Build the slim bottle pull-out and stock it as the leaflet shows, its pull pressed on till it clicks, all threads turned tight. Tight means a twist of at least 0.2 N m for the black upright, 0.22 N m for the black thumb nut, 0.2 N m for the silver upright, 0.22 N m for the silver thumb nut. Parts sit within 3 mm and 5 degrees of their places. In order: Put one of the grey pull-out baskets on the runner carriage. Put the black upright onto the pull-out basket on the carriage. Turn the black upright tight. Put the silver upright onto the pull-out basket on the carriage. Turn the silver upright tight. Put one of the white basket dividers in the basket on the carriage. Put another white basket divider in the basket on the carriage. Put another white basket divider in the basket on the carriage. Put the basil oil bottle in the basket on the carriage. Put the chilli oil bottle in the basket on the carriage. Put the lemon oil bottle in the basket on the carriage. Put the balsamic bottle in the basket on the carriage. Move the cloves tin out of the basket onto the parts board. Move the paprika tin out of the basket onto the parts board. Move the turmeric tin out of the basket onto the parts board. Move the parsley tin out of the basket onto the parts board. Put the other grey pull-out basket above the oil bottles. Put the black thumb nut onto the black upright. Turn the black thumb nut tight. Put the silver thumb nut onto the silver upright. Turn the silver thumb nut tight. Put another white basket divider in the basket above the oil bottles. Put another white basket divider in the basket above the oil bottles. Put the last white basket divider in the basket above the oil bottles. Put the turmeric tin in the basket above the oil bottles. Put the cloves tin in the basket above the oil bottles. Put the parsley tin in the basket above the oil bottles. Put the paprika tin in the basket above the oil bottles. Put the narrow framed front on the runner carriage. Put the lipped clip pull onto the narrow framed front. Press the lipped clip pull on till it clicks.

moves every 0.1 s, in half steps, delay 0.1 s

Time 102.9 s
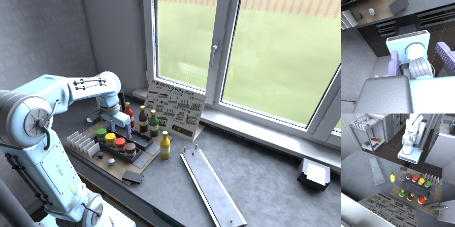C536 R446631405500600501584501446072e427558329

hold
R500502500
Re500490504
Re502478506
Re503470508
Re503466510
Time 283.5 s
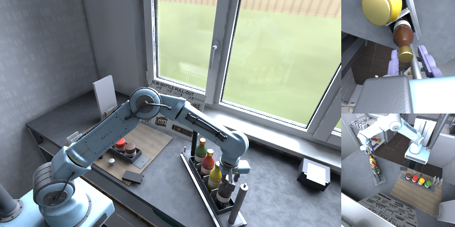C536 R556670375501600500600499507039e482588389

R498492500
R496476500
R490456505
R481436513
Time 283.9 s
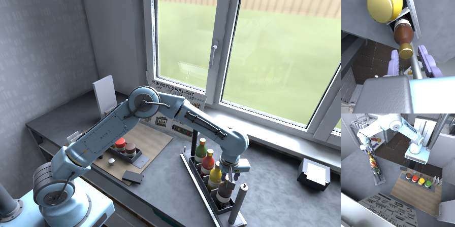C536 R556667375501600500600499507039e481587389

R456448527500498500500e452456518
R424486548500496500500e435454535
R403516562500496500500e429456540
R397528564500496502500e429460538
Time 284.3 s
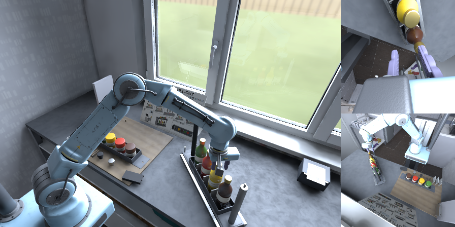C536 R546659382501600500600499508039e470577392

R399532562500496502500e433466535
R401534562500496500500e435474533
R399532564500496500500
R401532562500496502500
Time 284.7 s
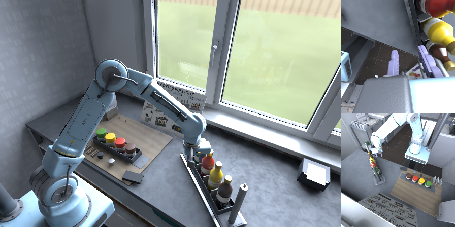C536 R521667397501600501599499511039e455570400

R403534562500496502500
R399534564500496500500e439488529
R401532562500496500500e439492531
R401532562500496500500e441496529
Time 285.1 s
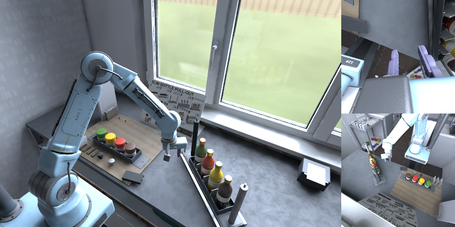C536 R498674411501600501599499514039e441566406

R401532562500496500500e442498527
R401532562500496500500e444502528
R401534562500496502500e443506530
R401534562500496502500e443510532
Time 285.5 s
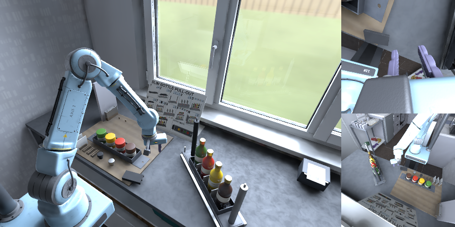C536 R476681425501600501599499517039e429566413

R401532564500496500500
R401532562500496500500
R407532559
R411530557500498500500e439520531
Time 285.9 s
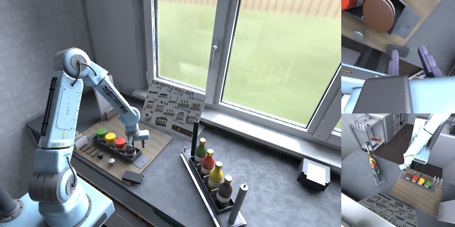C536 R454689439500600500598500520039e416568419

R428524546500496500500e446520526
R449518532
R470510520
hold
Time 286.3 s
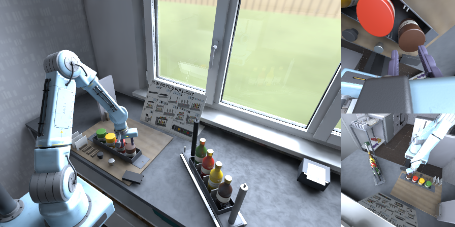C536 R440694448500600500598500522039e404573425

R498500502
hold
hold
hold
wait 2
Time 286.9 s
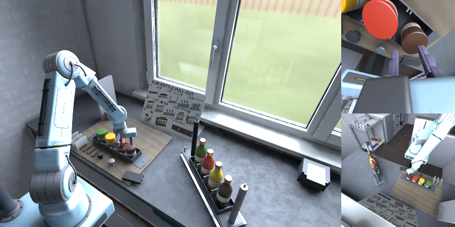C536 R439694449500600501598500522039e403573425

R500500498500500500532
hold
R500500500
hold
hold
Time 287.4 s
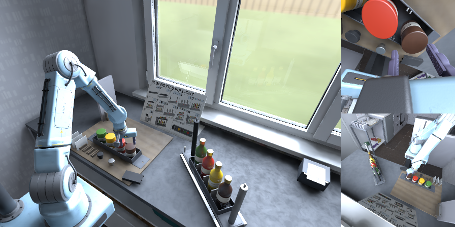C536 R439694449500600501598500522055e403573425

hold
R500510500
R502528500
R504538500
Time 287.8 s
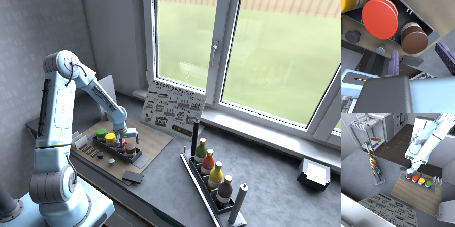C536 R439695449500600501598500522071e404573426

R504538500
R504530500
R508518501
R506508502
